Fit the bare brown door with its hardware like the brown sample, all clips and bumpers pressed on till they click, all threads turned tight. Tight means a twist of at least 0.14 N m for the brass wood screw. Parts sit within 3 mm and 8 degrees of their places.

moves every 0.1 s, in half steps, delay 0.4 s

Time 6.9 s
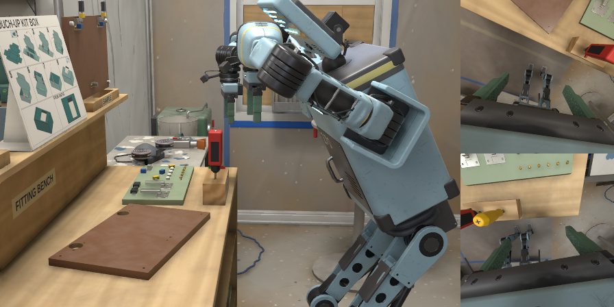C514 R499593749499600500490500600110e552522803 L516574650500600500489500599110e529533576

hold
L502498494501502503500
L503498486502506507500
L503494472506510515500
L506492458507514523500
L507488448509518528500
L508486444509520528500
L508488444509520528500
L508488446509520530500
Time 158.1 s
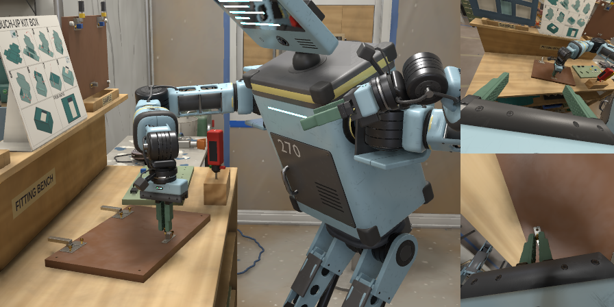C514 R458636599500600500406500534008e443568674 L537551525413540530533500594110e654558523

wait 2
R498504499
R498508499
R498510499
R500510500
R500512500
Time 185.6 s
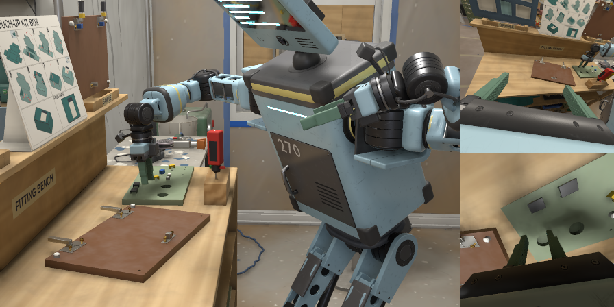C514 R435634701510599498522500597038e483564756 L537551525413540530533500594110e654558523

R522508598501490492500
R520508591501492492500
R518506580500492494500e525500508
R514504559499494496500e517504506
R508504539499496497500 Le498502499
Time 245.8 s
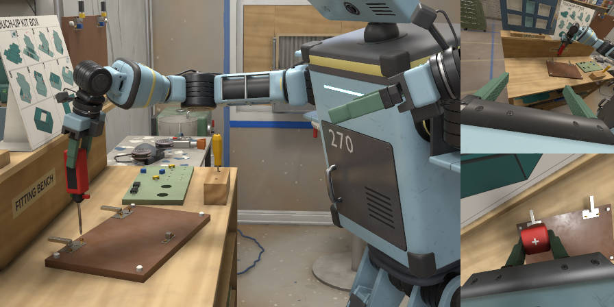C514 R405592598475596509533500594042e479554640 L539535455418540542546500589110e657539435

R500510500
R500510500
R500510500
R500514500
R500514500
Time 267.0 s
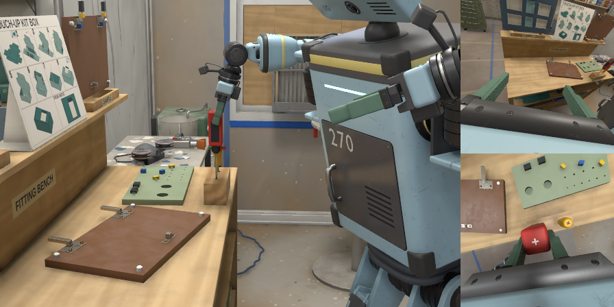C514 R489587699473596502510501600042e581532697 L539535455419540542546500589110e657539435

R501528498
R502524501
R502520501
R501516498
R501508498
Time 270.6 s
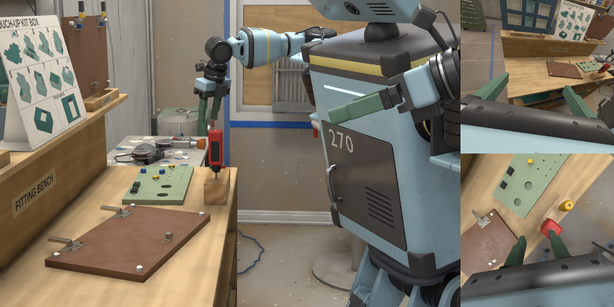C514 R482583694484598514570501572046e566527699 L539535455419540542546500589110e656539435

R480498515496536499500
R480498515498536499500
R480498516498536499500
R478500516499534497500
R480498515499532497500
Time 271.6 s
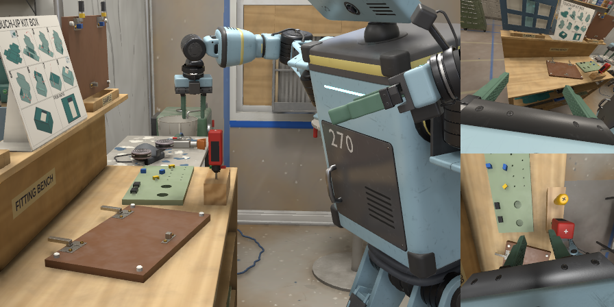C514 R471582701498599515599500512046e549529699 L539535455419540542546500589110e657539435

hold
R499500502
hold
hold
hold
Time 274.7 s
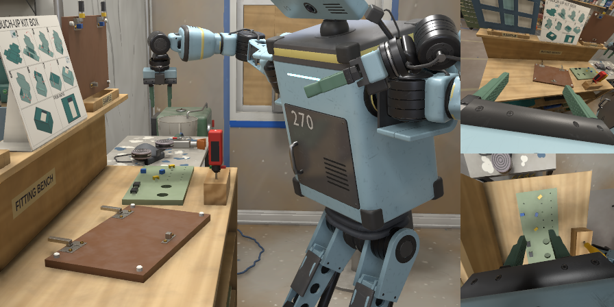C514 R440582754499599514600500507046e516531758 L537535516414540533536501593110e656539508

B499492503
B499496501
hold
hold
hold
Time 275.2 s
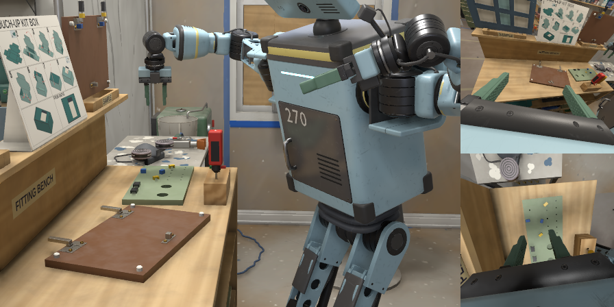C514 R435582762499599514600500509046e511531767 L536535525414540532535501594110e655539519

hold
hold
hold
hold
hold
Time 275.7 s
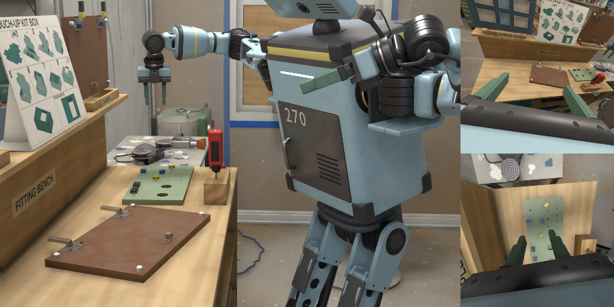C514 R435582762499599514600500509046e511531768 L536535526414540532535500594110e655539520

R500508500501500498500 L496510499501500498500
R500526500e495486490 L494528498e497512503
R498544499501500496500e496482482 L495546496501500496500e496528507
R501552498e495492477 L499554497e497542509
R500544500499500502500e503496480 L502544501499500502500e502546513
R502538501e504502482 L503536503e501548511
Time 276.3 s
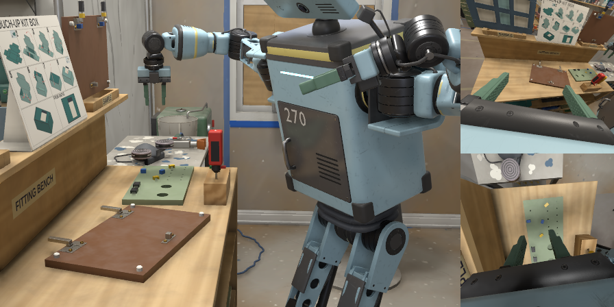C514 R435582762499599514600500509046e511531768 L536536526414540532534500594110e655539520

R500532500499500504500e504504482 L505528504499500504500e499550508
R500522500e506504483 L506520502e498548506
R500508500497500501500e505498485 L504506501499500502500e497534501
R500498500
hold
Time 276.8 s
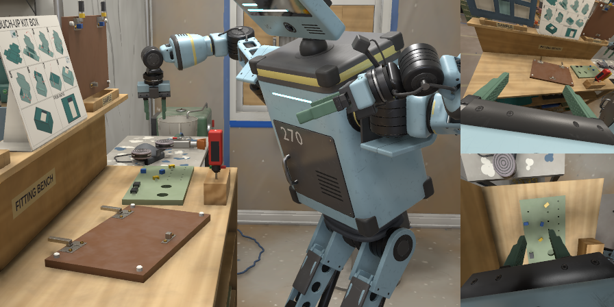C514 R435595762501599515600498509046e510529763 L535549525415541532534499594110e654549523

R500502500
hold
R500504500 L500502500
R496514499
R490528499
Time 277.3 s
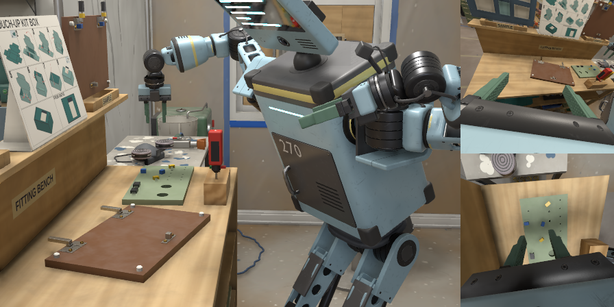C514 R435597762499599514600500509046e511529760 L536551526414540531534500594110e654556523

R481548500
R475568500
R469582498
R467584497
R470578501
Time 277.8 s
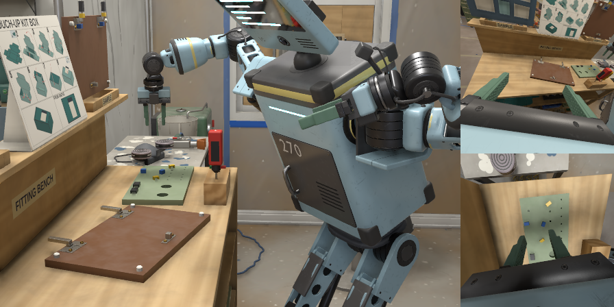C514 R434601762499599514600500509046e509530760 L536551526414540531534500594110e654556523

R475566500
R484548499
R490530499
R492518499
R494512500
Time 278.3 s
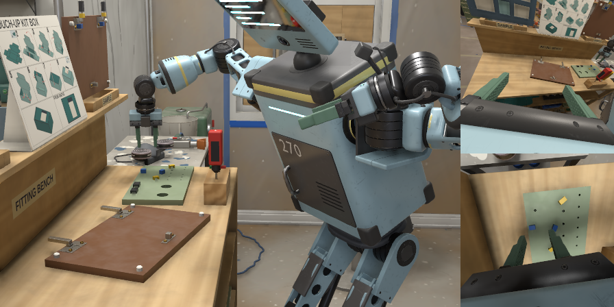C514 R426621762499599514600499509046e498541760 L536551526414540531534500594110e654556523

hold
R500502500
hold
hold
hold
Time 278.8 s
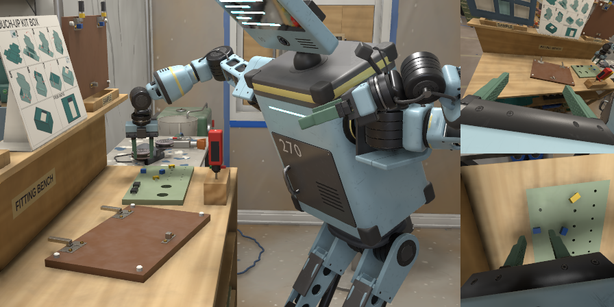C514 R422630762499599514600499509046e494546760 L536551526414540531534500594110e654556523

R498520499499508502488
R498542499500514500484
R498550499500510500500
R499544502
R500532500
R500518500
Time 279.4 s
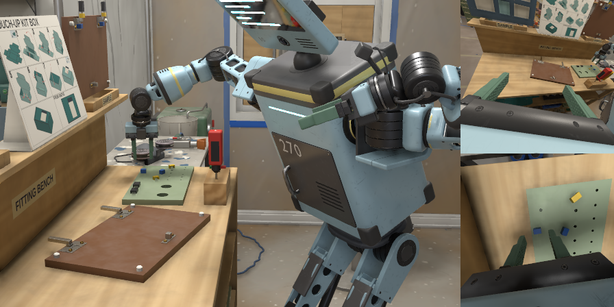C514 R422631762499599514600500507042e493547760 L536551526414540531534500594110e654556523

R500508500
hold
hold
R502500501500500500470
hold
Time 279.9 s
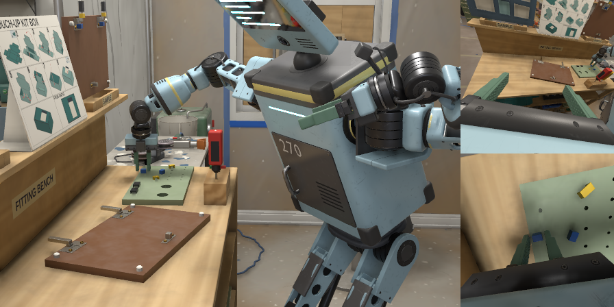C514 R422641762499599514600500503030e490551759 L536551526414540531534500594110e654556523

R500500500
hold
hold
hold
R500494500
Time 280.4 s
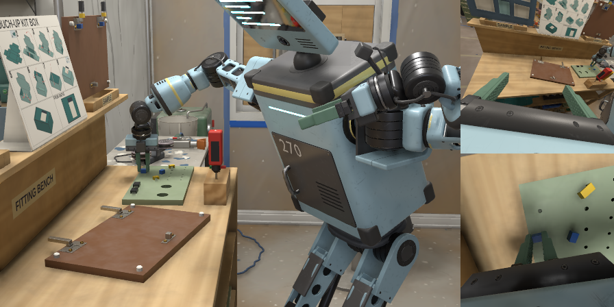C514 R422642762499599514600500503019e490551759 L536551526414540531534500594110e654556523

R500488500
R500478500
R500472500
R500474500
R500480500
R500490500
hold
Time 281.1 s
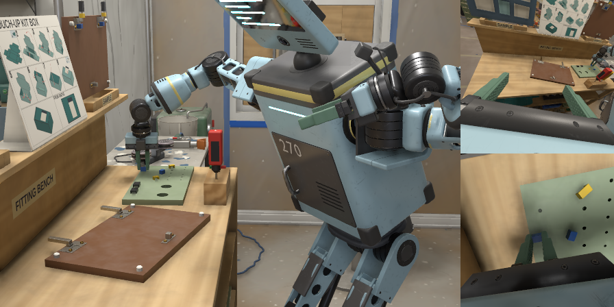C514 R422639762499599514600500503019e491550759 L536551526414540531534500594110e654556523

hold
Re503510503
hold
Re506518506
R500498500e510520508
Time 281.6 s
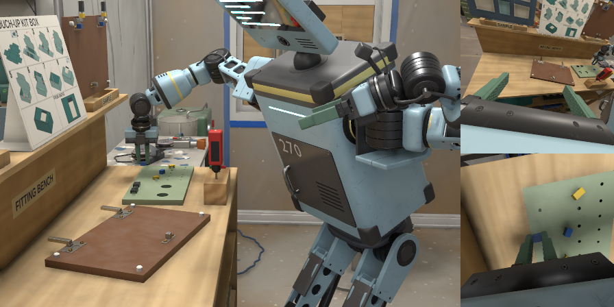C514 R422635762499599514600500503019e492548760 L536551526414540531534500594110e654556523

Re506522506
hold
Re507514504
Re504524506
hold
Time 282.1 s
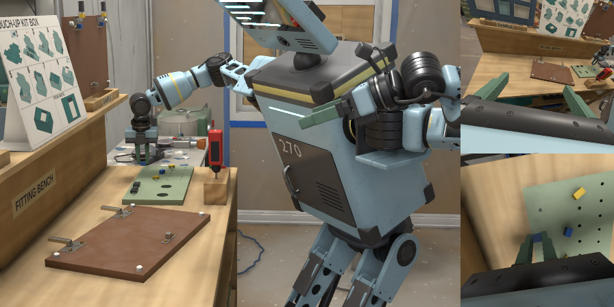C514 R422635762499599514600500502019e494552761 L536551526414540531534500594110e654556523

Re501516503
R500500500
Re505520504
hold
Re503518503
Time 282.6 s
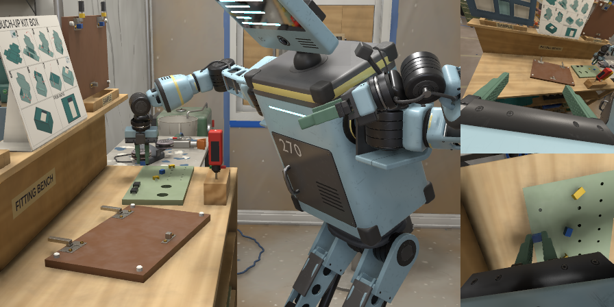C514 R422635762499599514600500502019e495556762 L536551526414540531534500594110e654556523

hold
Re503518503
hold
R499498502e503516503
Re503516503
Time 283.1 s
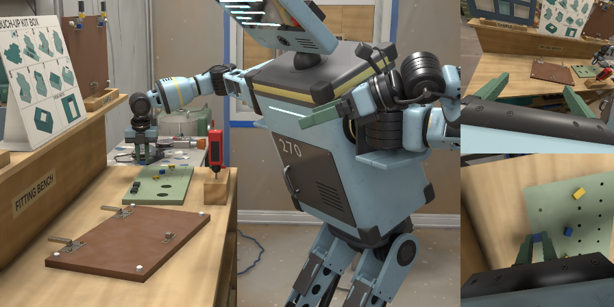C514 R422635762500599514600500502019e496561763 L536551526414540531534500594110e654556523

R498500499502500501500
hold
R501500498
hold
hold
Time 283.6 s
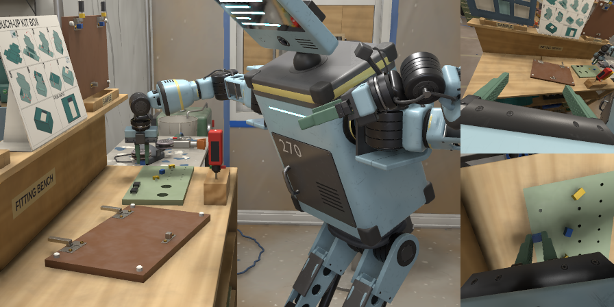C514 R422635762500599513600500502019e497565763 L536551526414540531534500594110e654556523

R500484500
R499470491500498500500
R494474456500490500500
R489488418500482500500
R486496396500480500500
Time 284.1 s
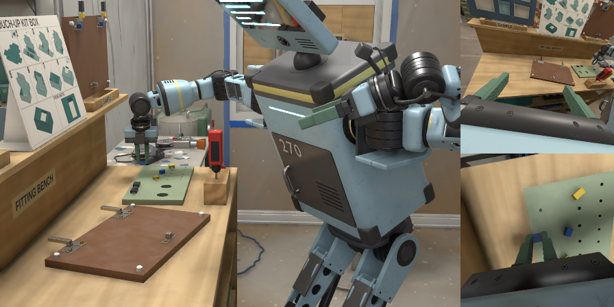C514 R422634762500599514600500502019e497565763 L536551526414540531534500594110e654556523

R488500392498478499500
R488502391499478497500
R488502391500478500500
R486502390500478500500
R486502390498476499500
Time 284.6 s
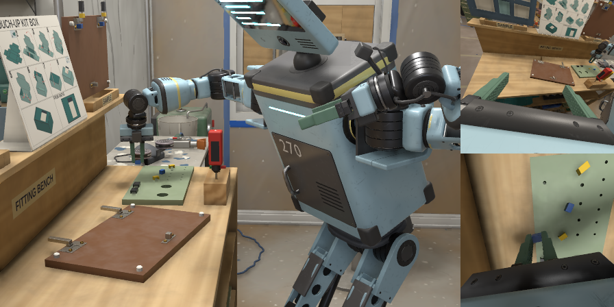C514 R419630743497599514599500515019e494565762 L536551526414540531534500594110e654556523

R486502390498476499500
R486500390500478500500
R488500391500478500500e439494448
R488502392500478500500e441490442
R486500392498478499500
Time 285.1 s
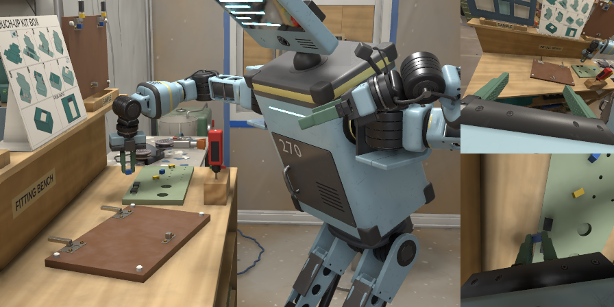C514 R416630713495599513593500537019e480564754 L536551526414540531534500594110e654556523

R486502390498478499500
R486502390500476500500
R486502390499476502500
R486502392499478502500e456496418
R488500392500478500500e460494413
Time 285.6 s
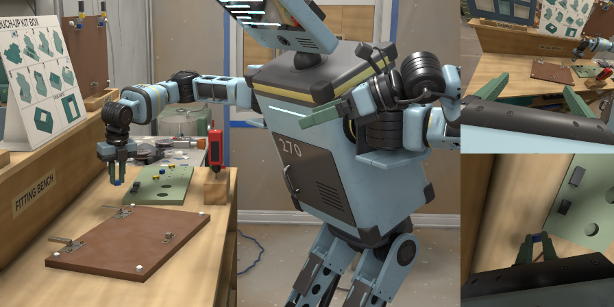C514 R412631683493599512583499555019e463563739 L536551526414540531534500594110e654556523

R488500391500478500500e465500410
R488502391498478499500e470504408
R486500390498478499500
R486500390499476502500
R486502390499476502500
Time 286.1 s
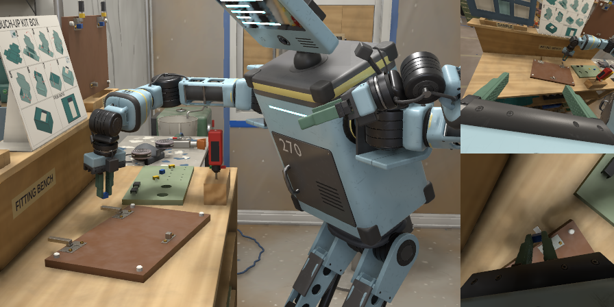C514 R408631653490599510569499572019e450563716 L536551526414540531534500594110e654556523

R486502390500478500500
R486502390498478499500e505504390
R488502392497478501500
R488506399499478502500
R490514410500480500500
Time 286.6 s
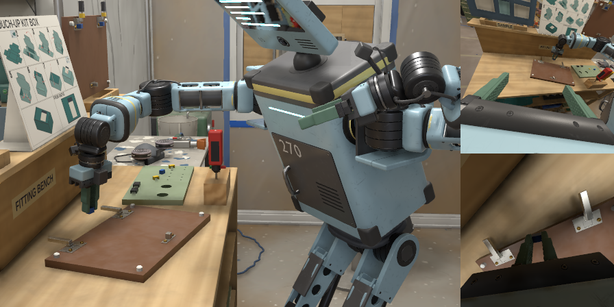C514 R404631622489599508552499585019e444565689 L536551526414540531534500594110e654557523

R493522439499486502500
R495530471
R496524492
R498516499
hold
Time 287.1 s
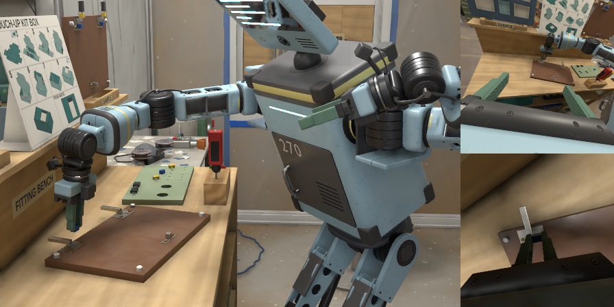C514 R401633595488599505534499594019e449568658 L536551526414540531534500594110e654556523

hold
R500508500
hold
hold
R504510495
